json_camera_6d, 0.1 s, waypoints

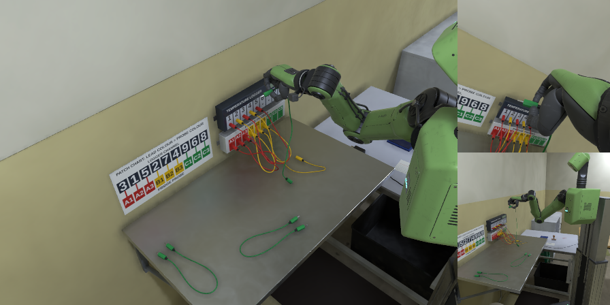R 124 -180 1170, -30 42 86, -46 -85 26, 2, tips 18 35 106, 18 57 108, 7 46 62, -10 43 55. Base. Camera 1030, -8 -76 -65
{"arm": {"position": [0.124, -0.180, 1.170], "rotation": [-0.838, 0.315, -0.445, -0.458, -0.850, 0.261], "gripper": 0.002, "thumb": [0.018, 0.035, 0.106], "index": [0.018, 0.057, 0.108], "middle": [0.007, 0.046, 0.062], "ring": [-0.010, 0.043, 0.055]}, "base": [0.000, 0.000, 0.000]}

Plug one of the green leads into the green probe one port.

{"arm": {"position": [0.125, -0.180, 1.170], "rotation": [-0.837, 0.315, -0.446, -0.459, -0.849, 0.261], "gripper": 0.001, "thumb": [0.019, 0.045, 0.101], "index": [0.020, 0.046, 0.102], "middle": [0.007, 0.046, 0.061], "ring": [-0.010, 0.045, 0.055]}, "base": [0.000, 0.000, -0.118]}
